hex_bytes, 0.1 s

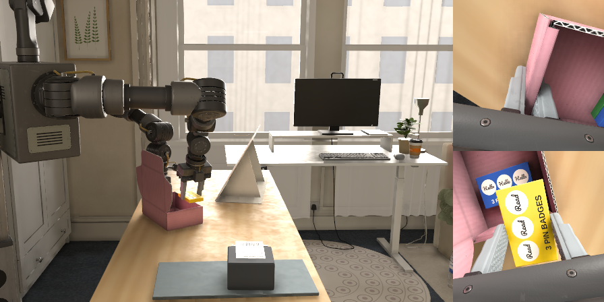R -123 488 1592, -15 95 26, 87 0 49, 53. L -256 578 1752, 0 100 0, 54 0 -84, 9. Base. Camera 603, 0 20 98, 100 0 0

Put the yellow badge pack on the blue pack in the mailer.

8C47B68BC8147F97C99CB800800800800800800FFF800800800
